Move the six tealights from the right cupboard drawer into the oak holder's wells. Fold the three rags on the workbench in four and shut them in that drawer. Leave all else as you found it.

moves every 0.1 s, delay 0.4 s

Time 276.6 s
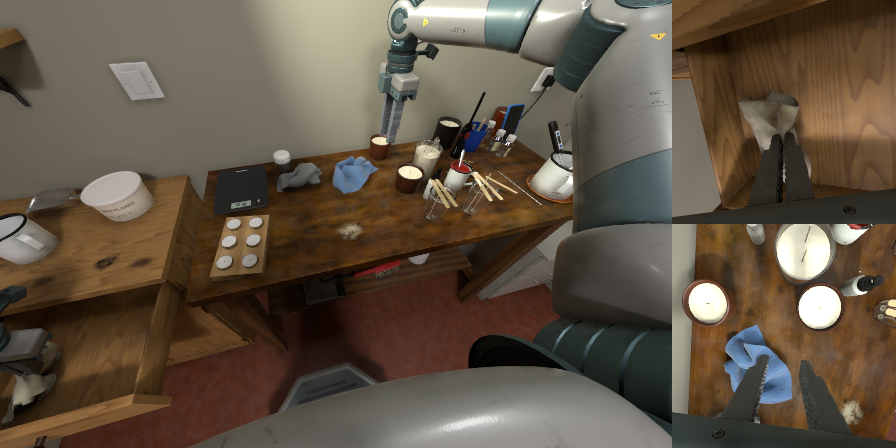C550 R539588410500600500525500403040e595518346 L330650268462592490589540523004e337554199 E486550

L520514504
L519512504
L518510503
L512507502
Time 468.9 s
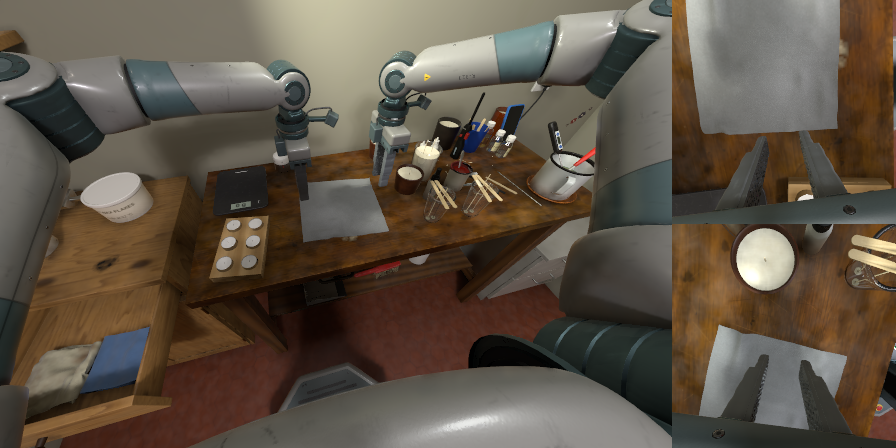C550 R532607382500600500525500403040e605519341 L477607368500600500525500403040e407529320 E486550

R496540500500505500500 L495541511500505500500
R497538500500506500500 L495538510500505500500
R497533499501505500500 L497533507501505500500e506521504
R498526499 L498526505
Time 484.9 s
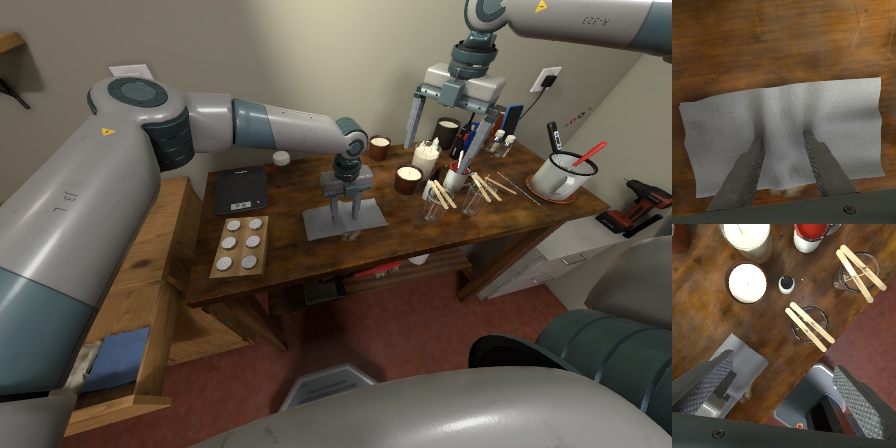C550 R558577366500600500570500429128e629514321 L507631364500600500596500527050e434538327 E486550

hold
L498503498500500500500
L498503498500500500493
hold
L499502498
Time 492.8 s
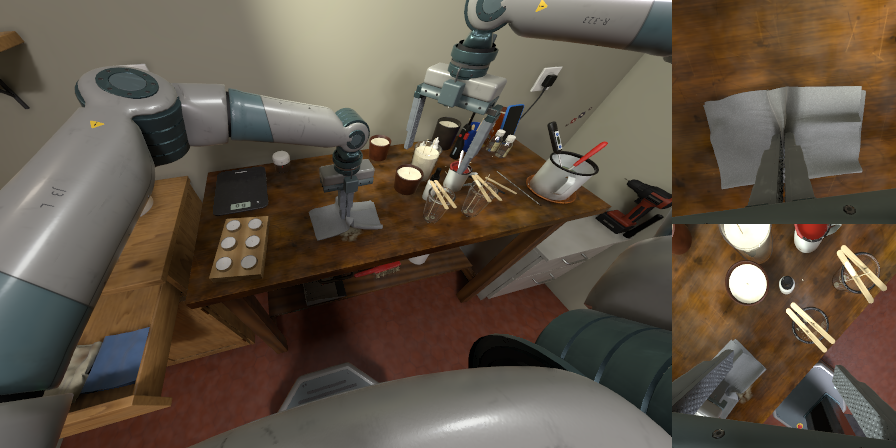C550 R558577366500600500570500429128e629514320 L507625363500600500596500527004e433535326 E486550

hold
hold
L498482498
L497464497
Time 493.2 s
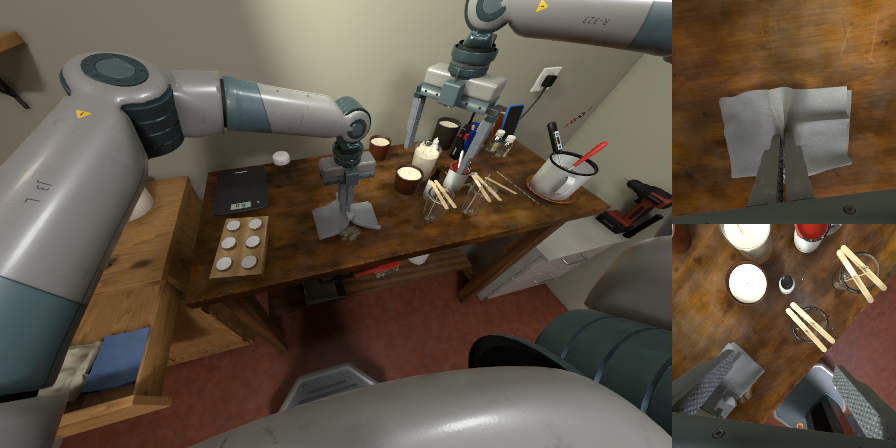C550 R558577366500600500570500429128e629514320 L507620363500600500596500527004e433531326 E486550

L494450495
L491449491e491471492
L484452486499501500500e484470490
L477455481
L470458476499502500500
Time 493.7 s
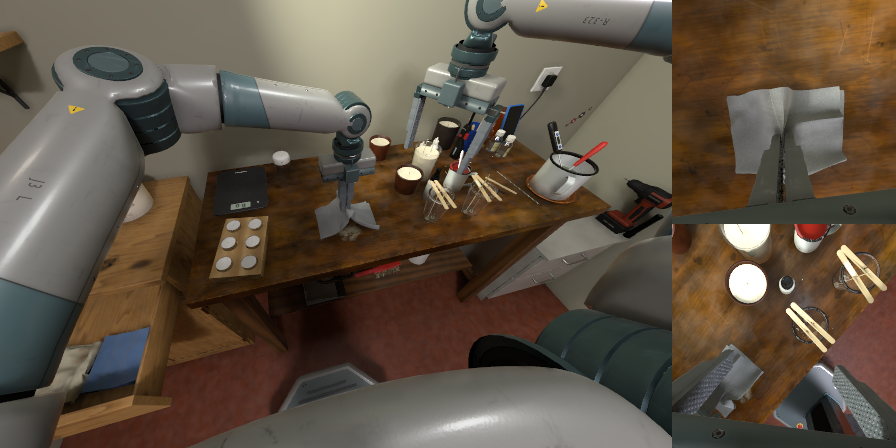C550 R558577366500600500570500429128e629514320 L506616363500600500596500527004e432528325 E486550

L468463474
L476474480500501500500
L487486488
hold
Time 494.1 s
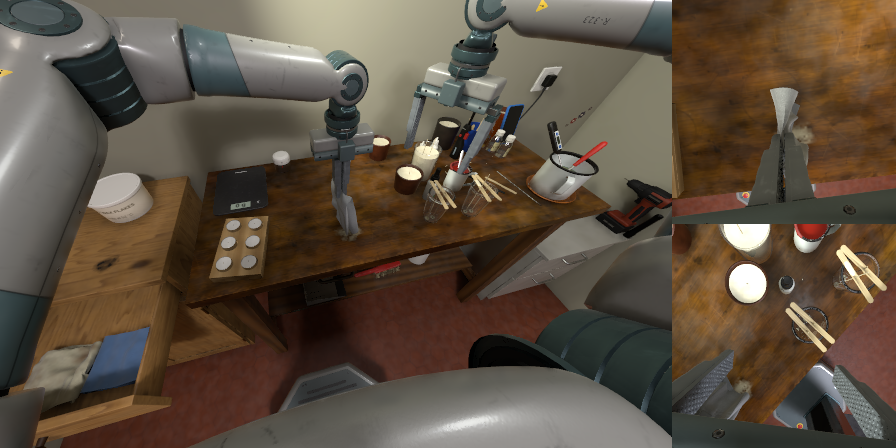C550 R558577366500600500570500429128e629514320 L502599360500600500596500526004e427518322 E486550

hold
hold
hold
hold
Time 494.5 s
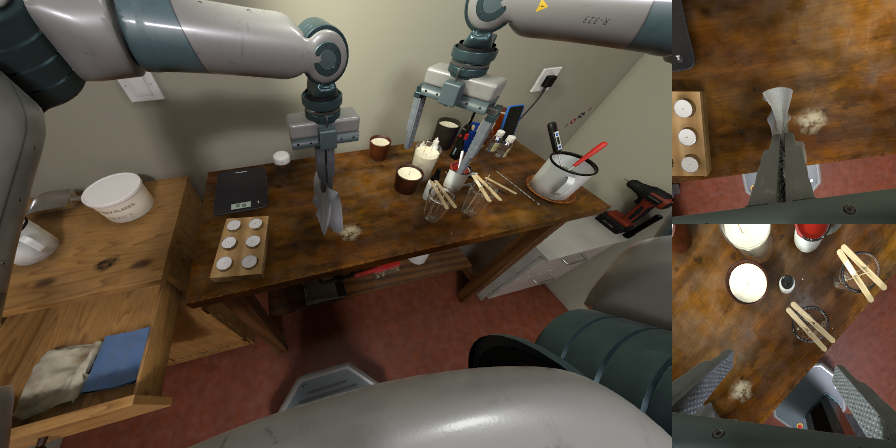C550 R558577366500600500570500429128e630514321 L494590353500600500597500525004e417511318 E486550

hold
hold
hold
hold
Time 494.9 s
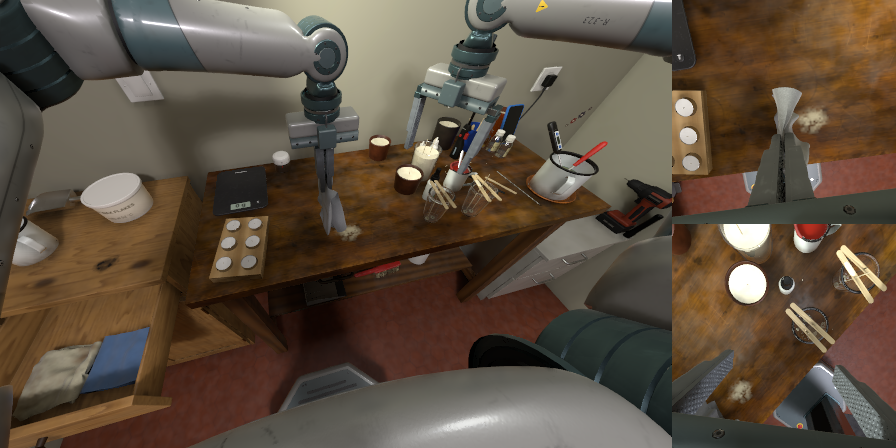C550 R558577366500600500570500429128e629514320 L494590353500600500597500525004e417511317 E486550

hold
hold
hold
hold
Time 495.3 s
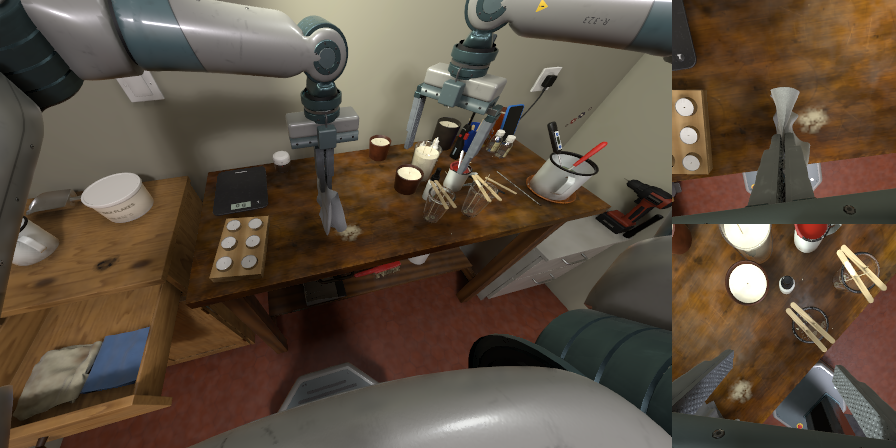C550 R558577366500600500570500429128e629514320 L494590353500600500597500525004e417511317 E486550

hold
hold
L482499488
L465499477
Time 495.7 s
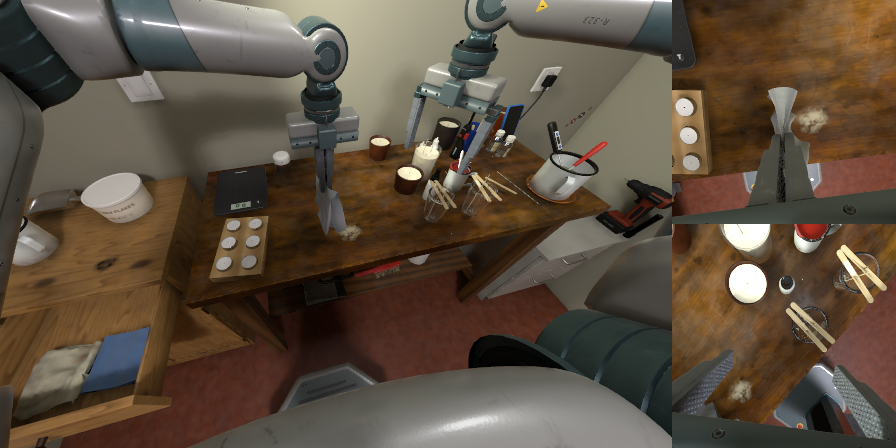C550 R558577366500600500570500429128e629514320 L494590353500600500597500525004e417511317 E486550

L451499468e451493481
L447498465
L447498465
L448499466
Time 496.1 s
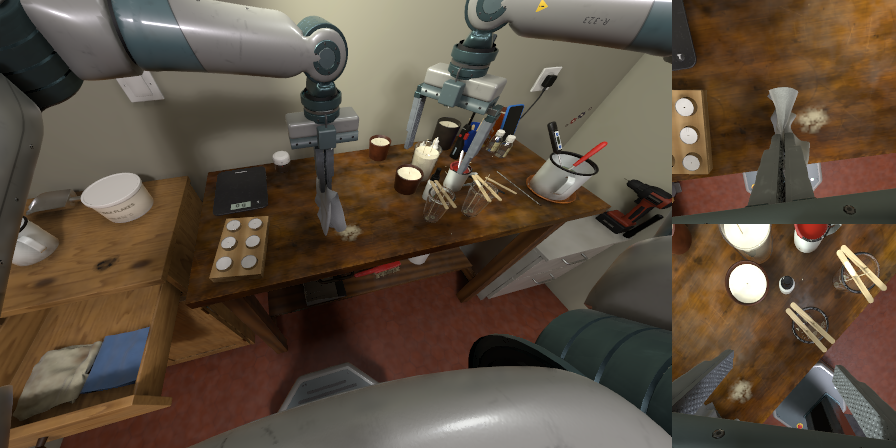C550 R558577366500600500570500429128e629514320 L493590352500600500597500525004e416511317 E486550

L448500466
L448499466
L448499465e452501466
L448498465
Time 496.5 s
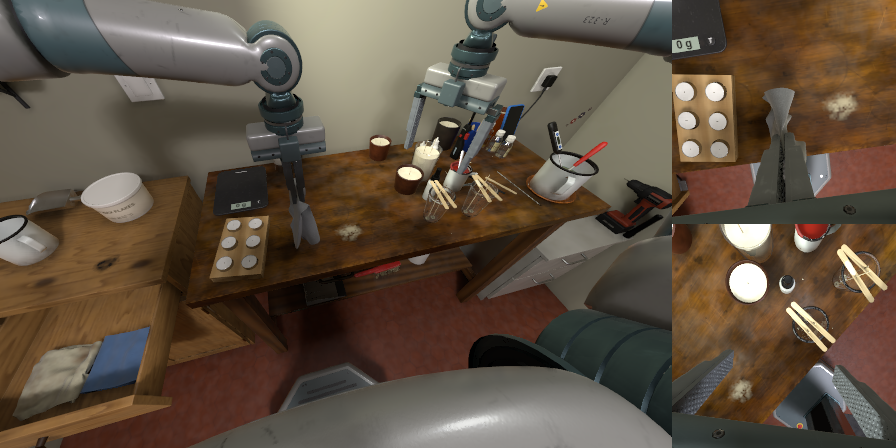C550 R558577366500600500570500429128e630514321 L477589342500600501597500525004e399508310 E486550

L448499465
L448499465
L448500466
L447501466e457510453
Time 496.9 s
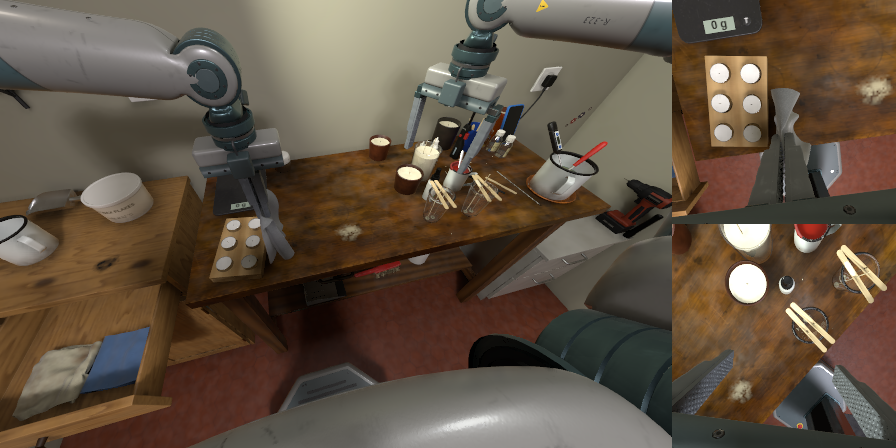C550 R558577366500600500570500429128e630514320 L459589331500600500597500525004e381509299 E486550

L447504467
L447506467
L447509467
L447510468
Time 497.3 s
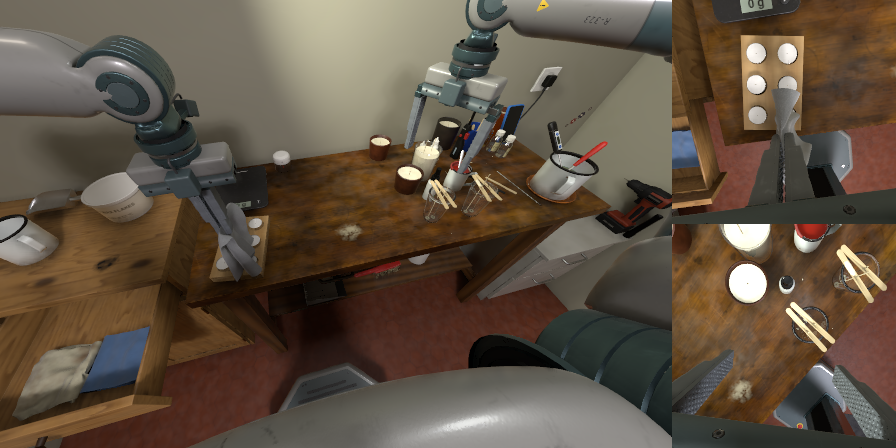C550 R558577366500600500570500429128e630514321 L442589320500600500597500525004e365510285 E486550

L447511468
L447511468e472525439
L447511468
L447511468
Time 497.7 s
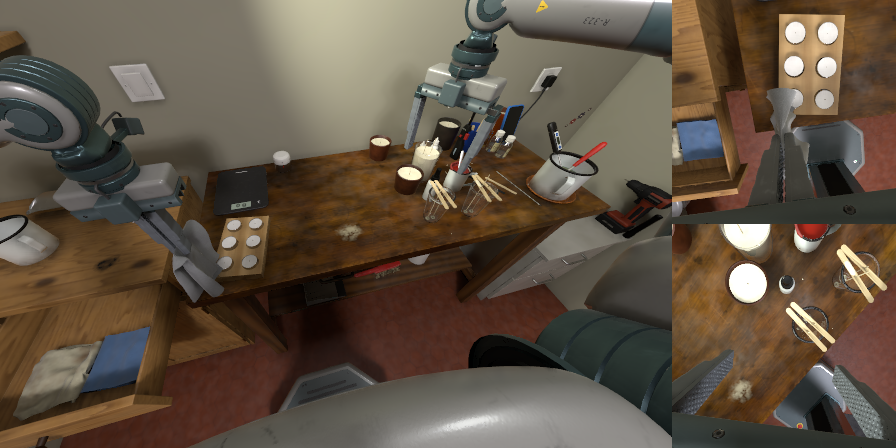C550 R558577366500600500570500429128e630514321 L424591309500600500597500525004e350516267 E486550

L448512468
L448512468
L450514470
L455516471
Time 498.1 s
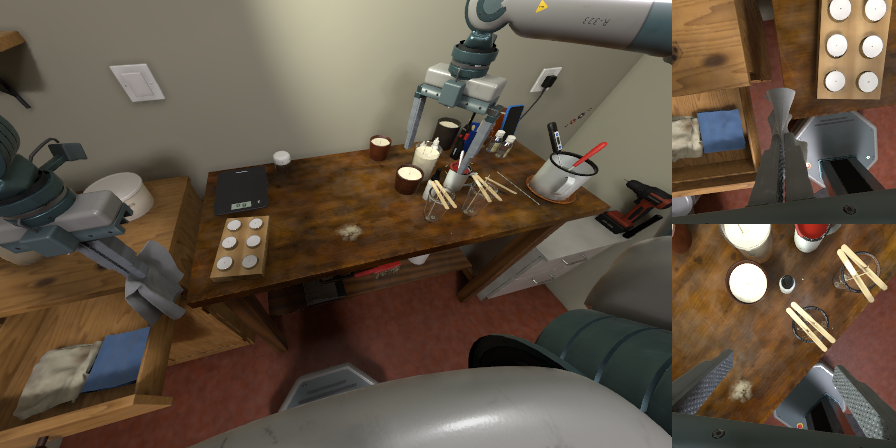C550 R558577366500600500570500429128e630514321 L406595299500600500597500525004e340525245 E486550

L464523476
L475530480
L484536484
L490538488
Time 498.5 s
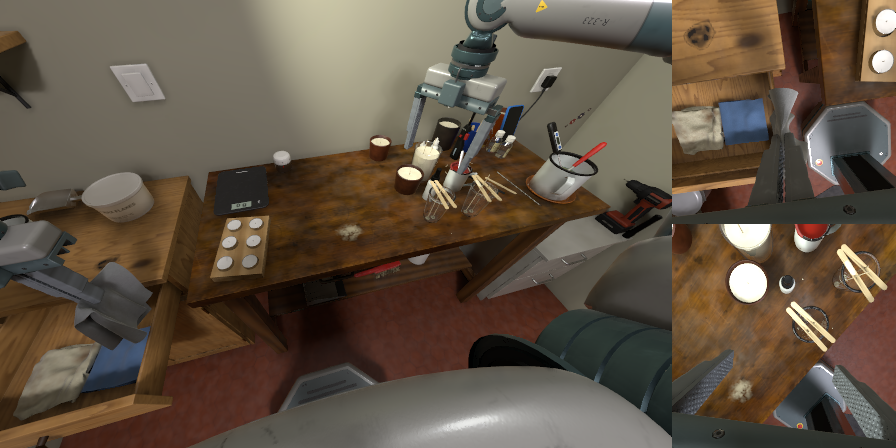C550 R558577366500600500570500429128e630514321 L389600289501600500597499525004e335537223 E486550

L494536491
L497534494
L499531496
L500530498
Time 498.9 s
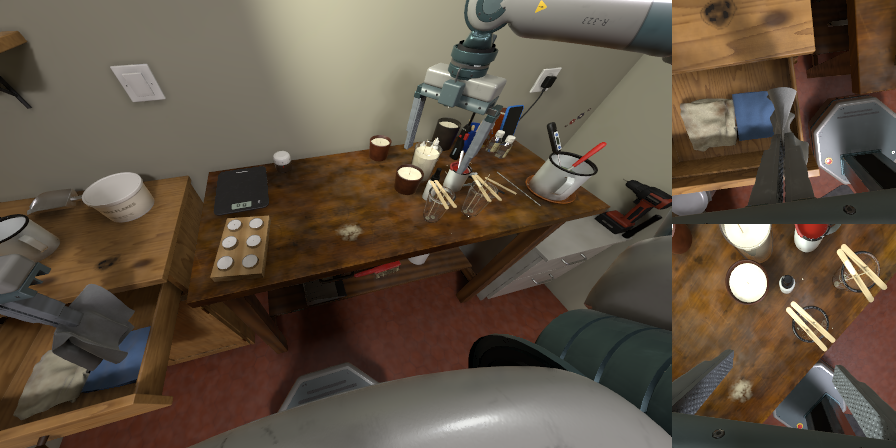C550 R558577366500600500570500429128e630514321 L378609282500600500597500525004e335546209 E486550

L501529499
L501527500
L501518499
L500509499
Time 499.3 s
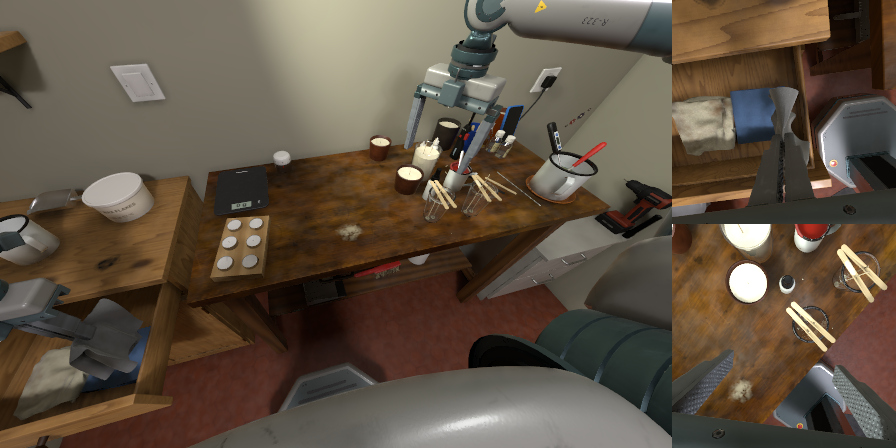C550 R558577366500600500570500429128e630514321 L377621279500600500597500525004e335549205 E486550

hold
hold
L501499499
hold
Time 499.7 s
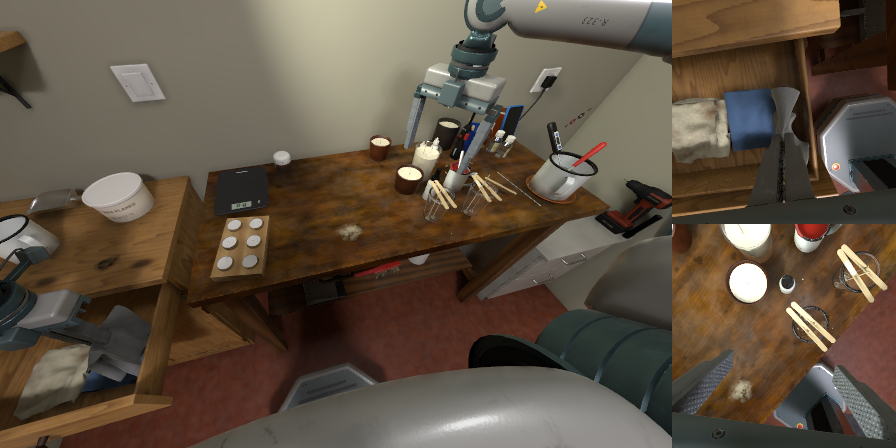C550 R558577366500600500570500429128e630514321 L377631279500600499597500525004e335550206 E486550

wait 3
L501507499501500498500
L501515499501500496500
L500521499502500494500
L498522499502500493500
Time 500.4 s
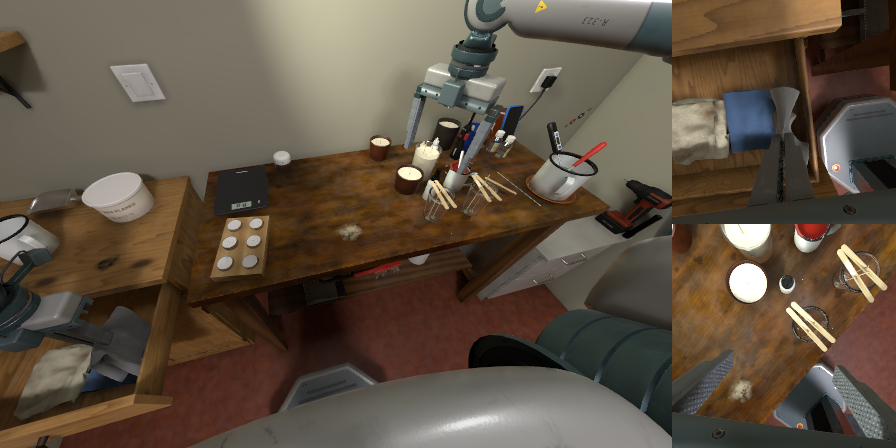C550 R558577366500600500570500429128e630514321 L377632279500600500597500525004e335551206 E486550

L494521498503500491500
L491519497503500489500
L487518495504500487500
L485517495504500487500
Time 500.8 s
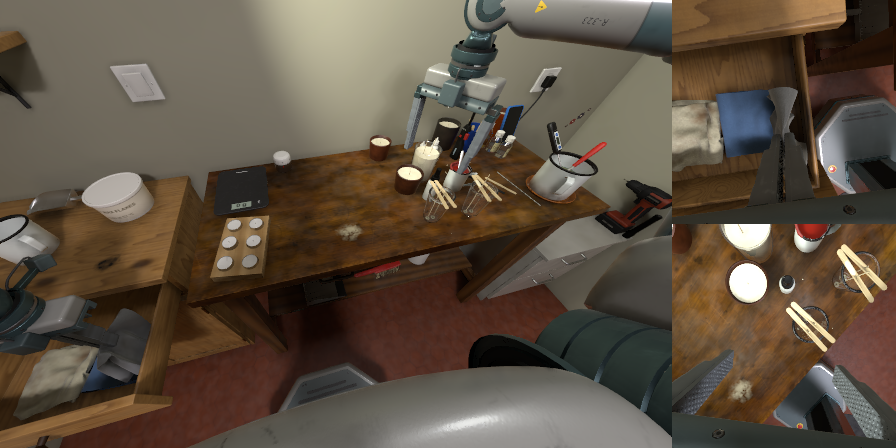C550 R558577366500600500570500429128e630514321 L377637279504600501597495525004e335551205 E486550

L483516495504500487500e506506480
L482515495503500489500
L481515495503500490500
L482514495503500490500
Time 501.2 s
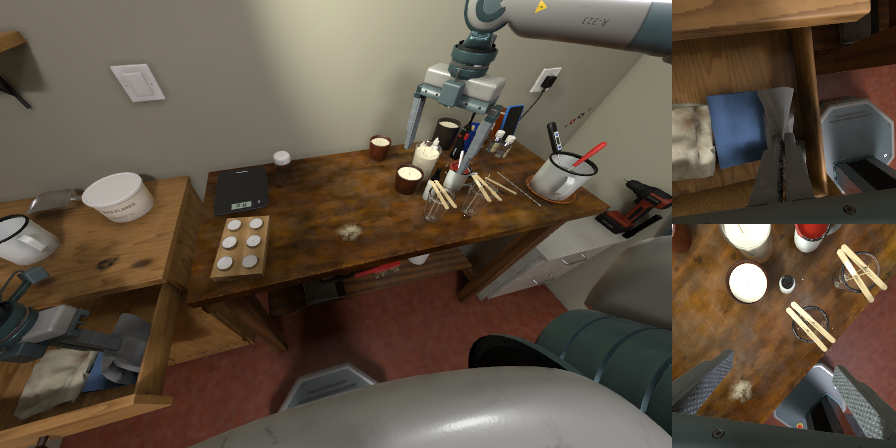C550 R558577366500600500570500429128e630514321 L373644278518598504595482524004e336553199 E486550

L481515494503500490500
L481514494503499490500
L482514494503500490500
L483513495503500491500
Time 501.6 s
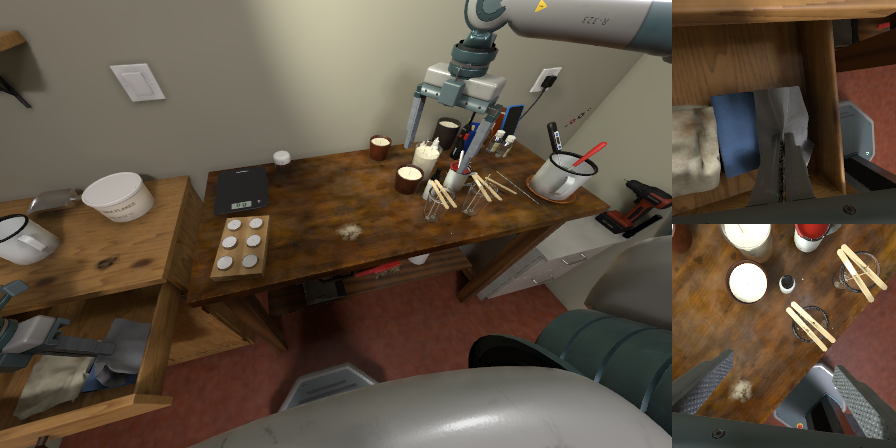C550 R558577367500600500570500429128e630514321 L367649277531595508592468523004e338555193 E486550

L484511495502500494500
L485510496
L486508496
L487507496
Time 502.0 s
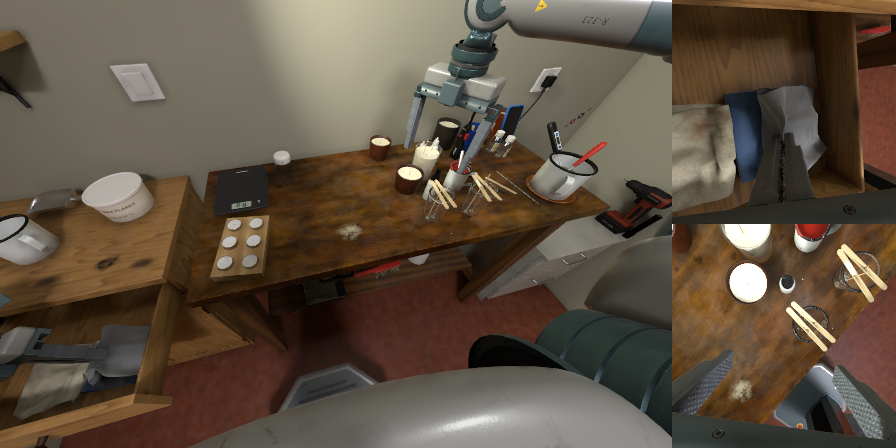C550 R558577367500600500570500429128e630514321 L361654275542590511587456522004e338555192 E486550

L491504496
L496502498
hold
L501499500500500500500
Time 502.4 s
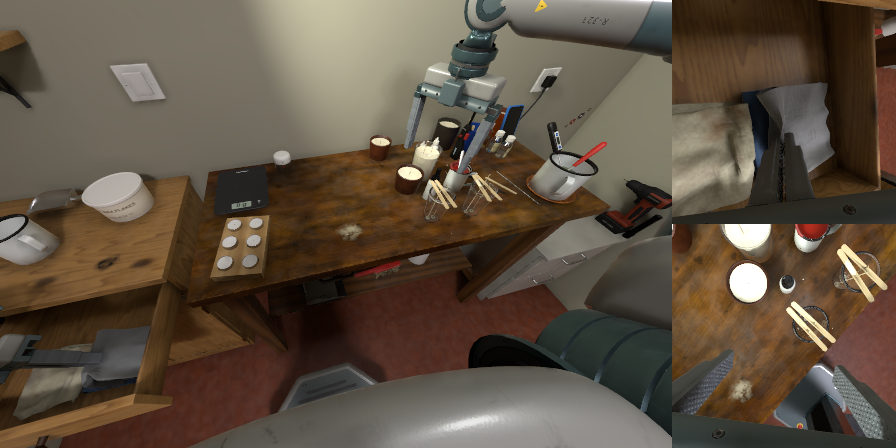C550 R558577366500600500570500429128e630514321 L356658274546588512585452522004e338555193 E486550

hold
hold
hold
hold
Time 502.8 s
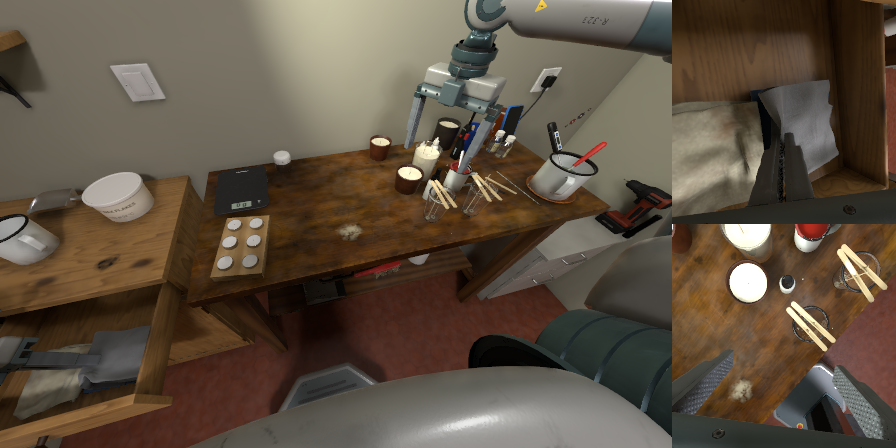C550 R558577366500600500570500429128e630514321 L354659273546588512585452522004e338555194 E486550

hold
L502499500
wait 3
L499498499
L496498498
L494498498
L494498497500500500516
L496497498
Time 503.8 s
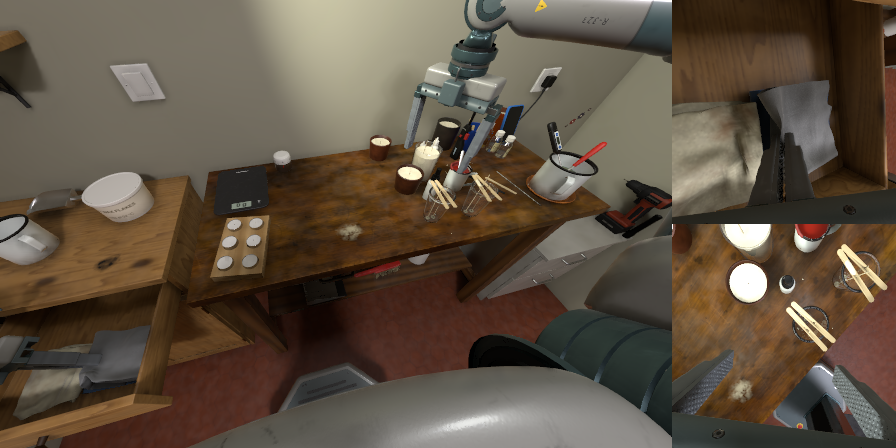C550 R558577366500600500570500429128e630514321 L354659274546588512585452522004e338555194 E486550

L497494498
L495491498
L490489497
L486487496
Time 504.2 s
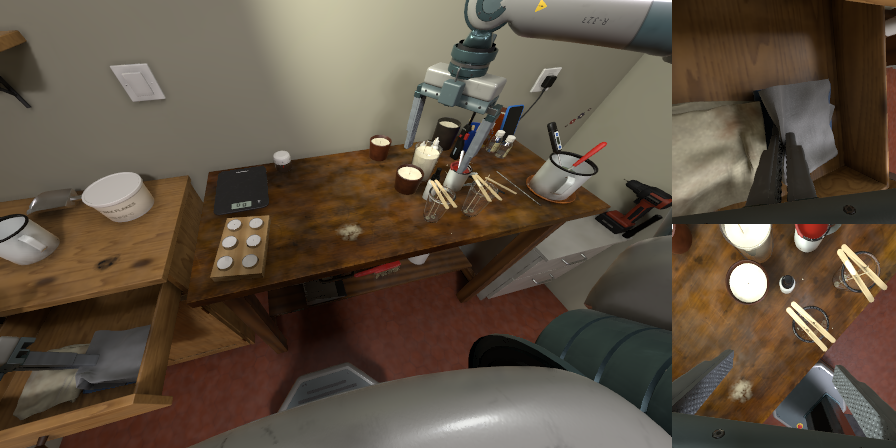C550 R558577366500600500570500429128e630514321 L352658273546588512585452522019e338555194 E486550

L484486495
L485485495
L488483495
L491478497499500504500
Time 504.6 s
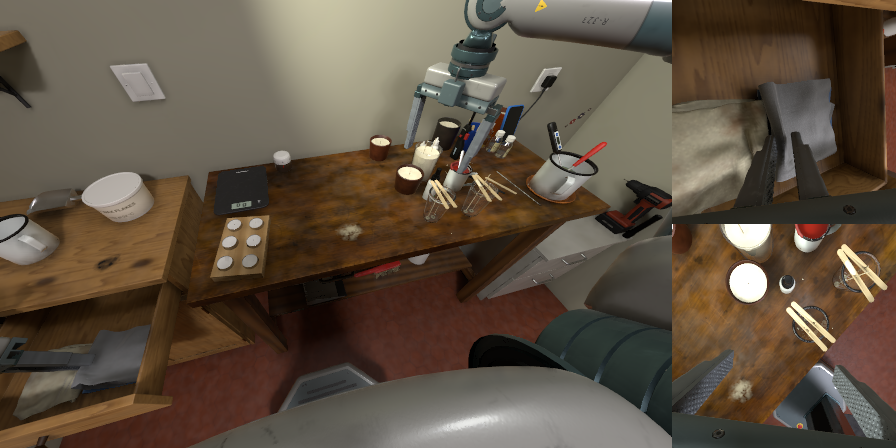C550 R558577366500600500570500429128e630514321 L350656273546588512585452522020e338555193 E486550

L495473498498500508500
L498468499497500511500
L501465500497500513500
L504465501496500513500
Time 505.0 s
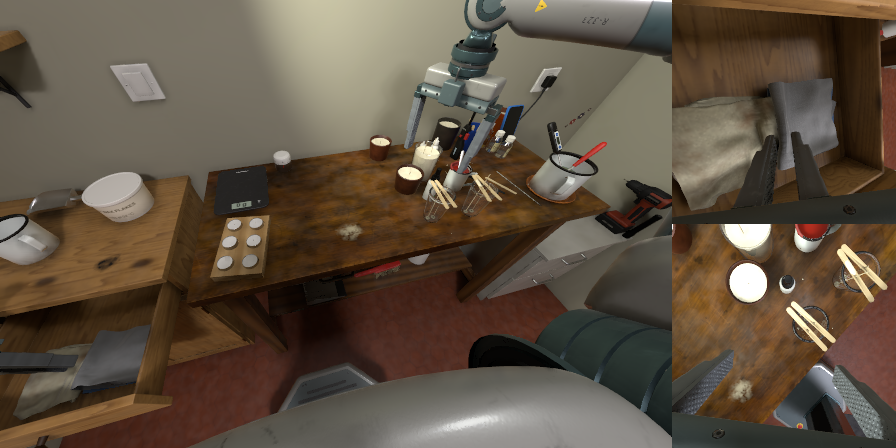C550 R558577366500600500570500429128e630514321 L345652271546588512585452522020e339555191 E486550

L506466502496500513500
L508467503496500513500
L509467503497500514500
L510466503497500514500
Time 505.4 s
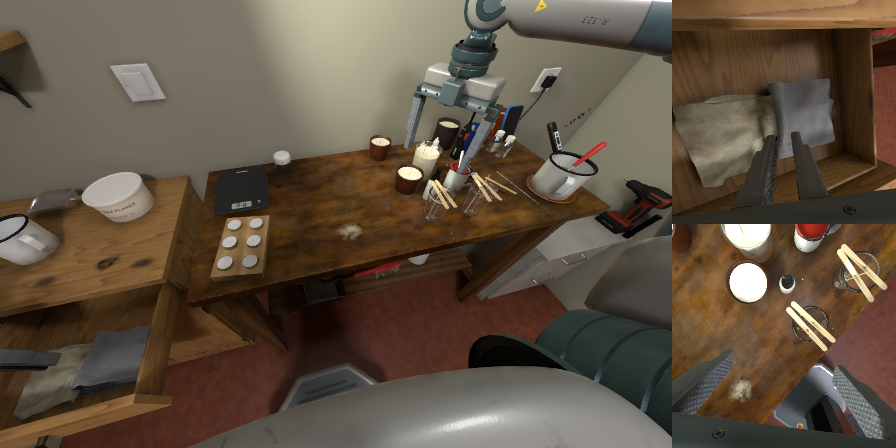C550 R558577366500600500570500429128e630514321 L344642271536593510590462523020e340555186 E486550

L509468502497500513500
L507477502498500509500
hold
hold
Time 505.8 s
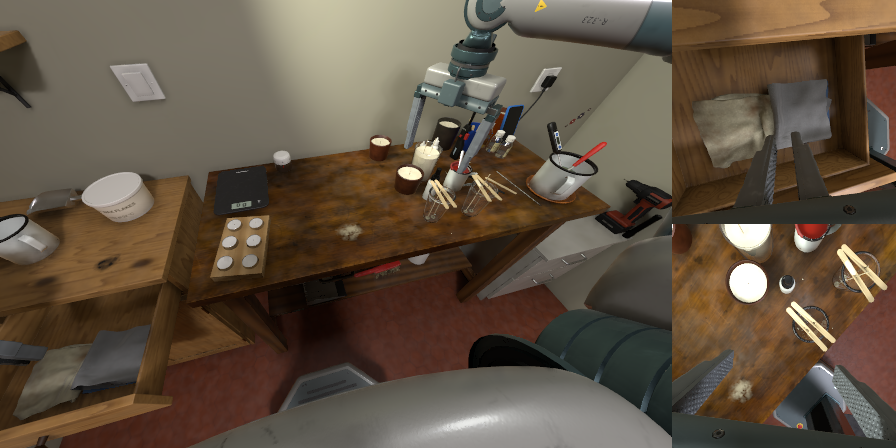C550 R558577367500600500570500429128e630514321 L346631272521598506594478525020e341554184 E486550

hold
hold
L493514497499500500503
L484529495499500501505
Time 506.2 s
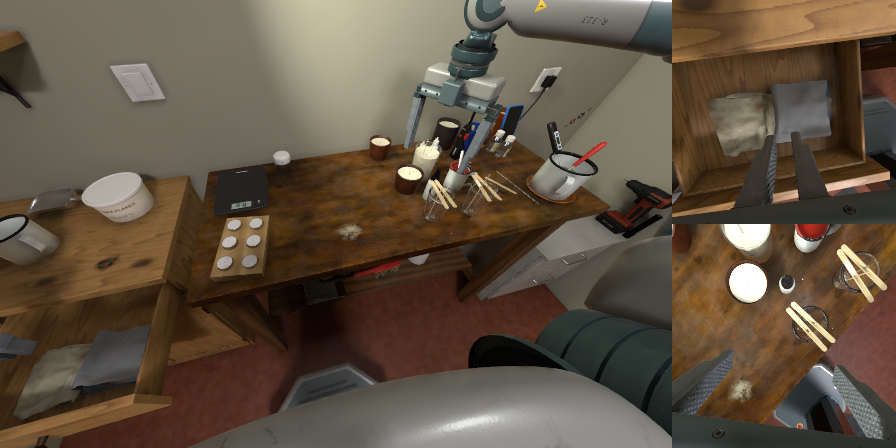C550 R558577367500600500570500429128e630514321 L348623273509600503596490525020e340553186 E486550

L477542494
L475545494500500502503
L474545494
L475545493500500502500
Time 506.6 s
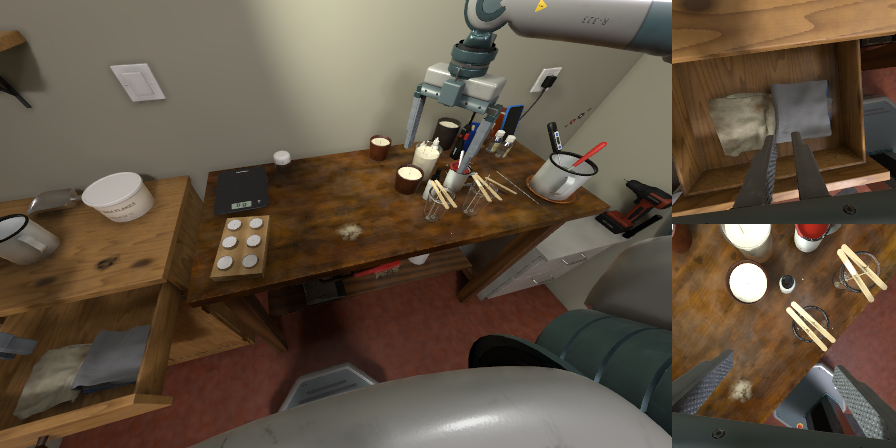C550 R558577367500600500570500429128e630514321 L347624273509600503596490525023e340553186 E486550

L476544493500500502500
L479542494500500503500
L485538496
L490533497500500502503
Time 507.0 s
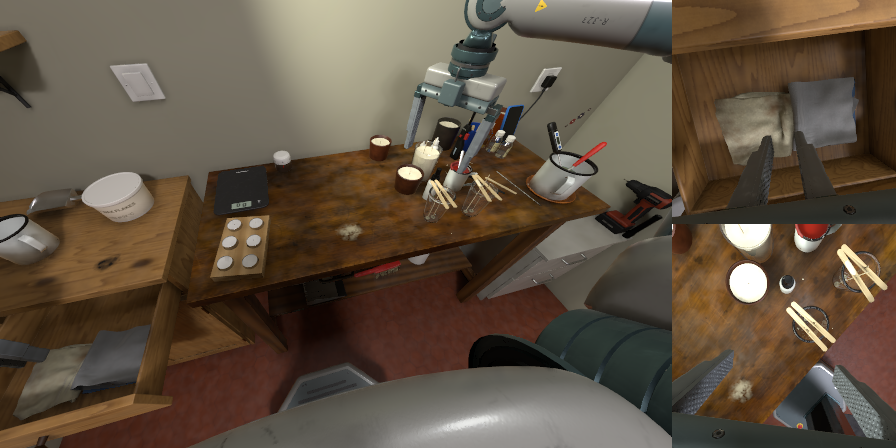C550 R558577367500600500570500429128e630514321 L339638271508600502596492525028e340553187 E486550

L495529498
L499525499
L500520499
L501515499
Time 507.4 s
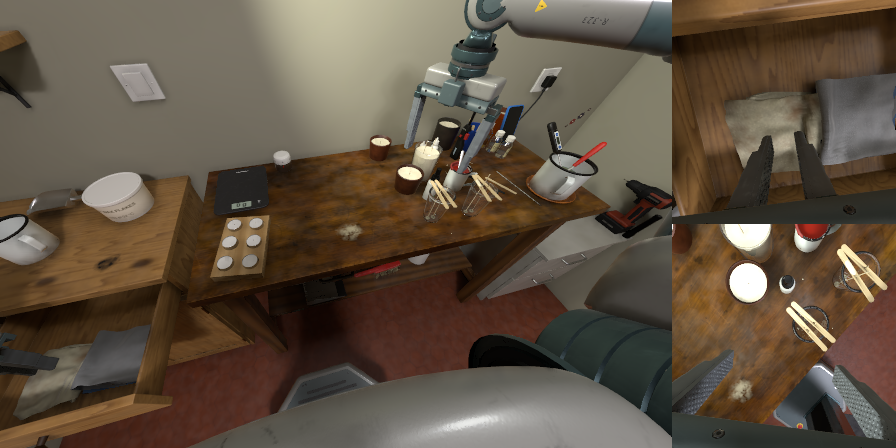C550 R558577367500600500570500429128e630514321 L332653269506600501597494525028e339553191 E486550

L501511499
L500508500500500500497
hold
L501503499
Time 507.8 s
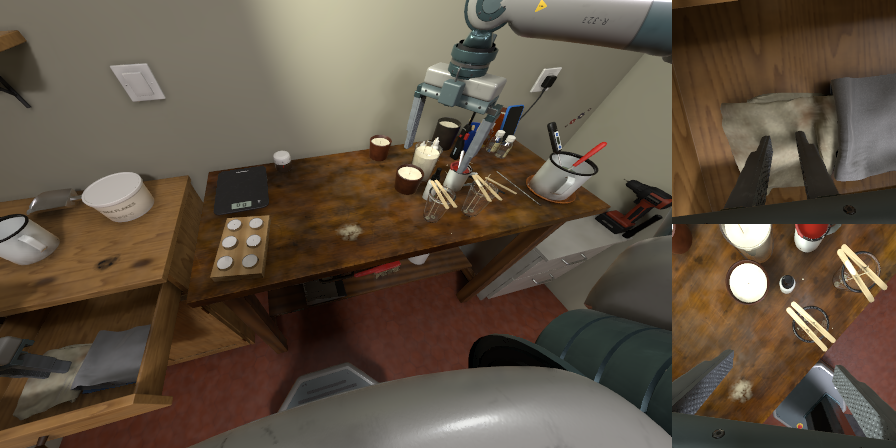C550 R558577366500600500570500429128e630514321 L331663269505600501597494525031e338553195 E486550

hold
hold
hold
L501502499501500500503
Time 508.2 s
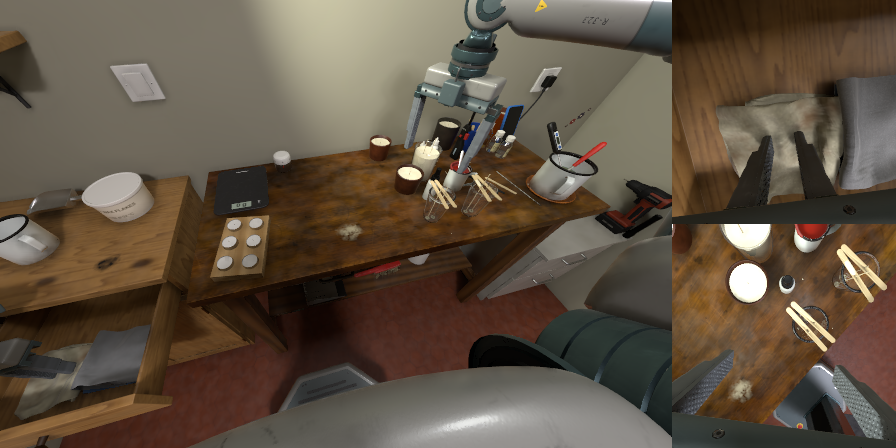C550 R558577366500600500570500429128e630514321 L330666269505600501597495525028e337554197 E486550

hold
hold
L501501499500500499497
hold
hold
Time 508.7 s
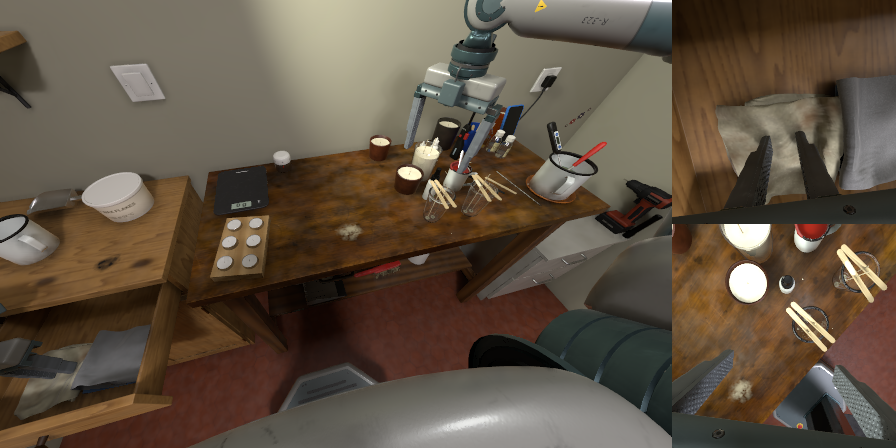C550 R558577367500600500570500429128e630514321 L330666269505600501597495525031e337554197 E486550

hold
L497500498
L493500497
L489500496500500500503
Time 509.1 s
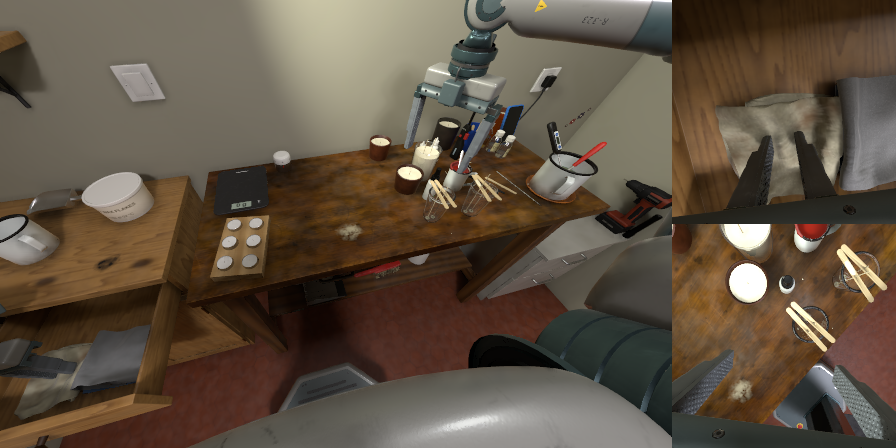C550 R558577367500600500570500429128e630514321 L330666269505600501597494525028e337554197 E486550

L487499495
L487499495
L488499496500500500507
L493499497501500497500
L499498499502500494510
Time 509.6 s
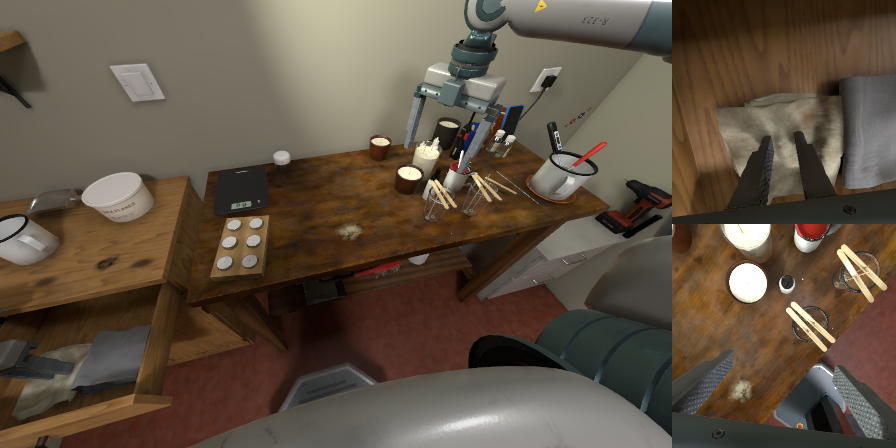C550 R558577367500600500570500429128e630514321 L328666269506600501597494525030e337554197 E486550

L504498500
L506498501501500498509
L507499501
L507499501500500501509
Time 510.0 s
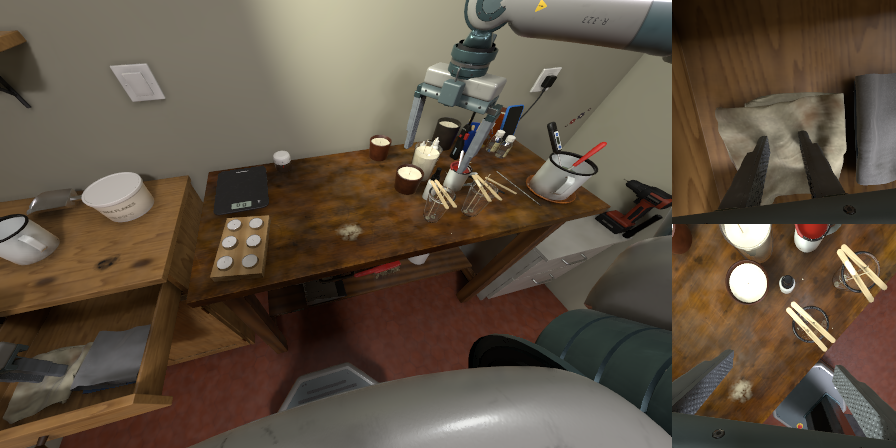C550 R558577366500600500570500429128e630514321 L324666268506600501597493525037e337554196 E486550

L508499501
L508499501500500501509
L508499501
L508499501500500501509
